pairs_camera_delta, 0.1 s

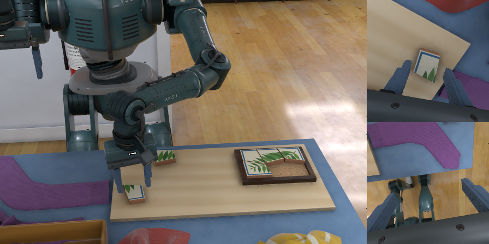R -398 -110 1028, 1 84 55, -99 10 -14, 110. L -116 144 1030, 1 84 55, -95 17 -25, 55. Base. Camera 738, -1 -84 -55

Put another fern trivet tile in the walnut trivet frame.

R: position x=+0 y=+0 z=+0 | L: position x=+2 y=+9 z=+4 rotation rx=+0.0 ry=-0.3 rz=+0.4 | base forward=+0 left=+0 turn_left=+0.0
